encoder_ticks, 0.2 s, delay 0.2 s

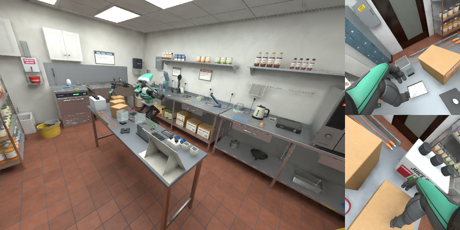R joints 107 59 -88 94 -94 85 -146, 531 -275 1037, -33 -1 -95, 95 2 -33, 90, tips 15 -6 124, 24 100 125, 6 100 125, -10 40 66, -21 39 60. L joints 102 79 -56 105 85 -93 36, 472 375 1195, 3 -13 -99, -99 -17 0, 31, tips 15 -24 124, 24 -69 126, 6 -69 125, -10 -40 66, -22 -39 60. Torso joints 244. Base. Camera 1372 1922 1679, -68 -62 -38, -70 71 9
3270,2722,1045,3122,980,3017,387,90,15,-6,124,24,100,125,6,100,125,-10,40,66,-21,39,60,3208,2950,1408,3245,3013,995,2461,31,15,-24,124,24,-69,126,6,-69,125,-10,-40,66,-22,-39,60,244,0,0,2048

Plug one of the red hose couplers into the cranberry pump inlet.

3266,2728,1044,3133,976,3012,391,90,15,-6,124,24,100,125,6,99,125,-10,40,66,-21,39,60,3208,2950,1408,3245,3013,995,2461,31,15,-23,124,24,-69,126,6,-69,125,-10,-40,67,-21,-40,60,244,0,0,2048
